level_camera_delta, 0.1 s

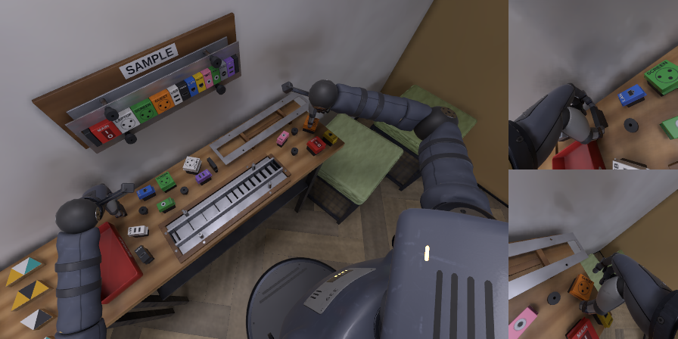R 197 637 562, 0 100 0, 40 0 92, 43, tips 15 7 125, 15 87 126, 6 43 75, -10 40 66, -21 39 60. L -419 661 243, 0 100 0, 60 0 -80, 25, tips 15 -18 124, 15 -72 125, 6 -43 71, -10 -40 63, -21 -39 57. Base. Camera 711, -1 88 48, 100 2 0

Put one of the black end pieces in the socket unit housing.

R500500500500500500501t500500500i500500500m500499499r500500500l499500500 L503468499500500500485t501479496i502520496m500500497r500500498l501500498 B500500500
